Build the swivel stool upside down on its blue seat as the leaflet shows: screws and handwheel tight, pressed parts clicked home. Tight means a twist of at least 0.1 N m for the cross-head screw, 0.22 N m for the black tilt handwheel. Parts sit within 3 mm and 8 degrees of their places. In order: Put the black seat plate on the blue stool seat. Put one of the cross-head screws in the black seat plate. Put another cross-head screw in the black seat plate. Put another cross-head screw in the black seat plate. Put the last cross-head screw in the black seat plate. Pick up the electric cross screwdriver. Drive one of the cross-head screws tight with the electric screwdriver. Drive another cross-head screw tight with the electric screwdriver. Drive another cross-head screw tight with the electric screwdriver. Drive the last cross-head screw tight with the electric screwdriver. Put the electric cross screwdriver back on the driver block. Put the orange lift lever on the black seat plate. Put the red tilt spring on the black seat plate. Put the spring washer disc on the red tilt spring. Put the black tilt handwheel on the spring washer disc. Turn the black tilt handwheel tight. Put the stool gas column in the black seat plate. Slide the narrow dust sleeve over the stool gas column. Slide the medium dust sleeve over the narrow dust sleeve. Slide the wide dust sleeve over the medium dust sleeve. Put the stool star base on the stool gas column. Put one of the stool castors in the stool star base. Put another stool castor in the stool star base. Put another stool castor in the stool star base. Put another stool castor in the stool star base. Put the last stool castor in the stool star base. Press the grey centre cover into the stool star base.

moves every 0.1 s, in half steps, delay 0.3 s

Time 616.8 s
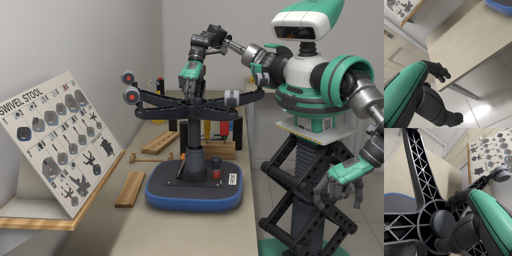C519 R501596623498600502465501406066t515507625i524589625m507588625r490541563l478539557e525551728 L591628480499600500600501490072t515497624i524410625m507410625r490460566l479461559e658615536

R500472500l500500501
R500474500
R502484501
R502494501
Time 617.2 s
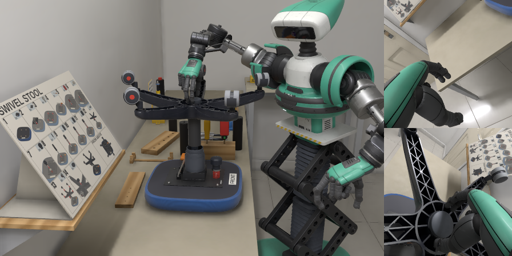C519 R501593623498600502465501406065t515507625i524587625m507587626r490541565l479539559e525551727 L591628480499600500600501490072t515497624i524410625m507410625r490460566l479461559e658615536

hold
hold
R505500513
R508500526
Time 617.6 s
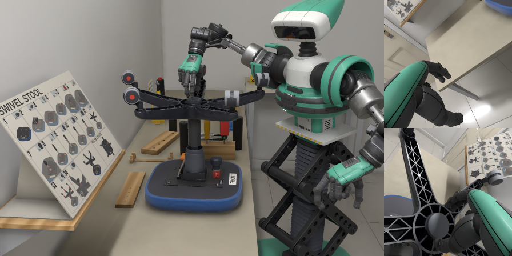C519 R501590623498600502465501406065t515507625i524587625m507587626r490541566l478539559e526550727 L591628480499600500600501490072t515497624i524410625m507410625r490460566l479461559e658615536

R512498535
R513498537
R510500534
R509500527
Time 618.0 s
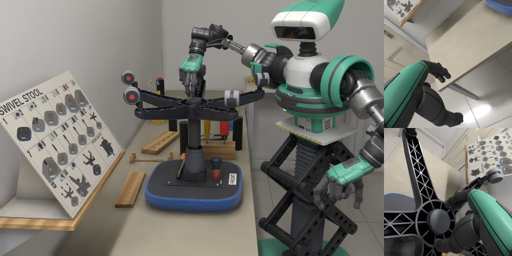C519 R502590626498600502465501406065t515507625i524587625m507587626r490541566l478539559e526551730 L591628480499600500600501490072t515497624i524410625m507410625r490460566l479461559e658615536

R506500514
hold
hold
hold
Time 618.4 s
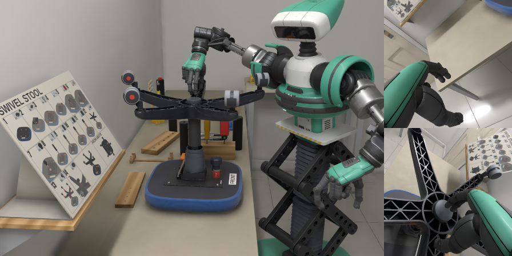C519 R505590633498600502465501406065t515507625i524587625m507587626r490541566l478539559e529555736 L591628480499600500600501490072t515497624i524410625m507410625r490460566l479461559e658615536

R500504500
R500508500
R499512502e503498504
R499512502
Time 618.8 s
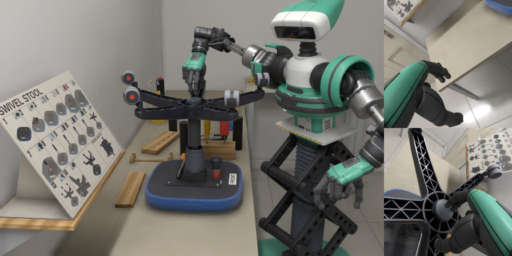C519 R505590633498600502465501406065t515507625i524587625m507587626r490541566l478539559e529555736 L591628480499600500600501490072t515497624i524410625m507410625r490460566l479461559e658615536

R502510501
R503510499
R500510500
R500514500
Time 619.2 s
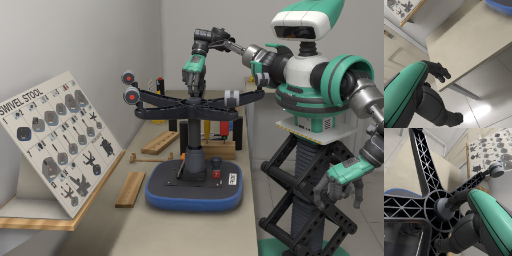C519 R505592633498600502465501406065t515507625i524587625m507587626r490541566l478539559e529555737 L591628480499600500600501490072t515497624i524410625m507410625r490460566l479461559e658615536

R500518500
R499522502
R499526502m500501500
R499530502
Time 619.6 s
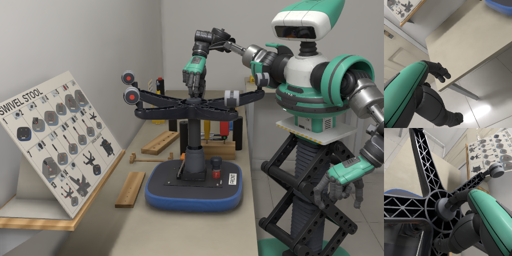C519 R505593633497600500465499406064t515507625i524586625m507586625r490541566l478539559e529556737 L591628480499600500600501490072t515497624i524410625m507410625r490460566l479461559e658615536

R499534502
R499538502i500501501m500501501
R499542502
R495502497501500498500
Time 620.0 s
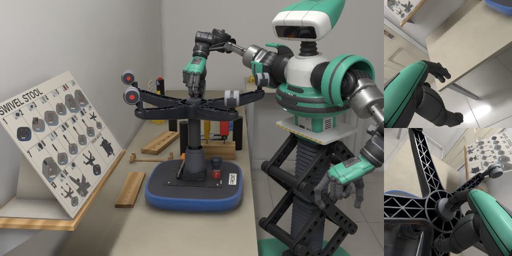C519 R505594633496600498465497406064t515507625i523586625m506586625r490541566l478539559e530557738 L591628480499600500600501490072t515497624i524410625m507410625r490460566l479461559e658615536

Ri501501501m500502501 L495502497
Rm500501501
hold
R502502501504500500500m500501500
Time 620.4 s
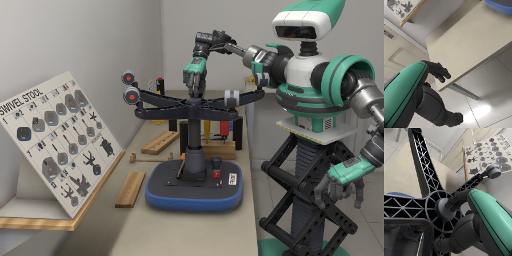C519 R505593633496600495465494407065t515507625i523587626m506587625r490541566l478539559e530559740 L591629480499600500600501490072t515497624i524410625m507410625r490460566l479461559e658615536

hold
Rt500497500i500503500m500504500
R500498500i500504500m500504500
R500488500t500497500m500504500
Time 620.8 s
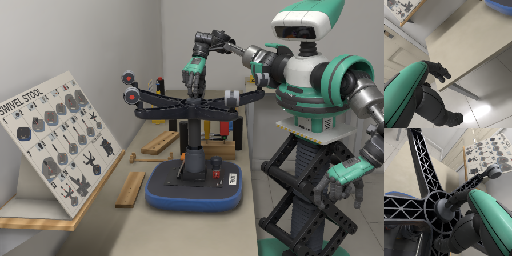C519 R504594632496600497465495406066t515507625i524587626m506588625r490541566l478539559e530558739 L591628480499600500600501490072t515497624i524410625m507410625r490460566l479461559e658615536

R500470500
R500452500i500500499m500499500
R501430498i500499500e503474490
R504418506498498499500e507474495
R513422524492494498500e515492514
